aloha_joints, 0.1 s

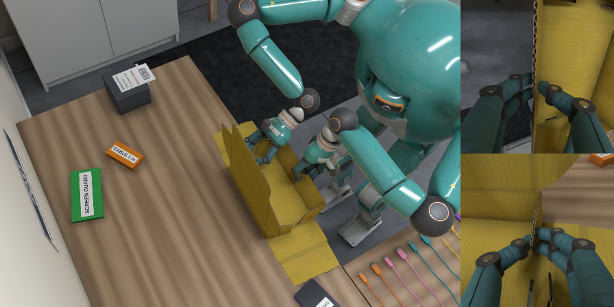R joints 114 53 -103 128 -156 85 29, 549 -101 38, 82 -2 -58, -4 -100 -2, 0, tips 0 -10 145, 12 5 144, -12 3 146. L joints 96 46 -63 122 -117 94 81, 466 32 41, 34 -8 -94, 92 -20 35, 0, tips 0 8 146, 12 -9 148, -12 -9 147. Torso joints 383. Base. Camera 1042 440 1199, -33 -43 -84, -81 59 2
[1.684, 0.801, -1.102, 2.125, -2.046, 1.648, 1.407, 0.00, 0.000, 0.008, 0.146, 0.012, -0.009, 0.148, -0.012, -0.009, 0.147, 1.984, 0.932, -1.790, 2.236, -2.715, 1.491, 0.502, 0.00, 0.000, -0.010, 0.145, 0.012, 0.005, 0.144, -0.012, 0.003, 0.146, 0.383, 0.000, 0.000, 0.000]

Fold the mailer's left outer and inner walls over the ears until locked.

[1.684, 0.801, -1.102, 2.122, -2.047, 1.647, 1.405, 0.00, 0.000, -0.012, 0.134, 0.012, 0.008, 0.139, -0.012, 0.007, 0.138, 1.982, 0.930, -1.793, 2.228, -2.701, 1.483, 0.494, 0.00, 0.000, 0.017, 0.129, 0.012, -0.015, 0.134, -0.012, -0.014, 0.135, 0.383, 0.000, 0.000, 0.000]
